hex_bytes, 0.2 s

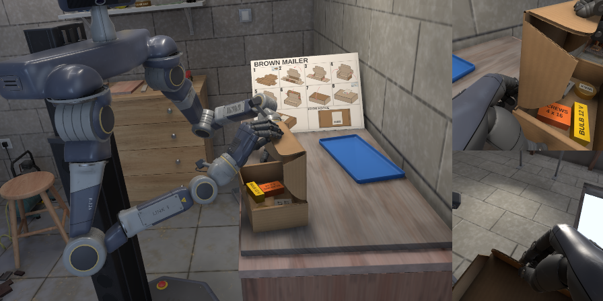R 90 364 895, 89 13 44, 9 -99 11, 0, tips 15 41 124, 21 54 126, 2 54 124, -14 53 123, -28 50 109. L 105 503 963, -35 74 -58, -82 6 57, 78, tips 15 -1 124, 21 -93 126, 4 -93 125, -13 -94 121, -26 -91 108. Base. Camera 1390, -4 41 91, 100 9 0

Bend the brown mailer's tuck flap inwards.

8038227F785980781CFFF7EF7988568048478327F28268157F382781080080080080080080080080080031F800800800800800800800800800800800800800800800800800800
